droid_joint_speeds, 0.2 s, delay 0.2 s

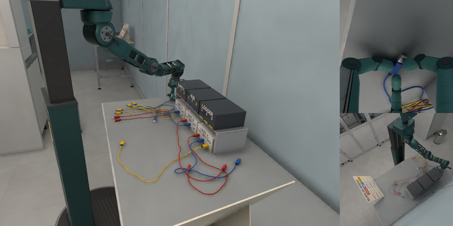R joints -17 51 37 25 -74 117, 608 184 5, -4 -20 -98, -23 -95 21, 22, tips 0 -15 135, 18 11 135, -19 11 136. Torso joints 663. Base. Camera -207 -1034 596, 48 76 -42, 85 -52 3

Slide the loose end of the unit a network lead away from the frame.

[0.00, 0.00, 0.01, 0.00, 0.00, 0.00, 0.74, 0.000, -0.034, 0.003, 0.029, 0.017, 0.006, -0.017, 0.011, 0.000, 0.000, 0.000, 0.000, 0.00]
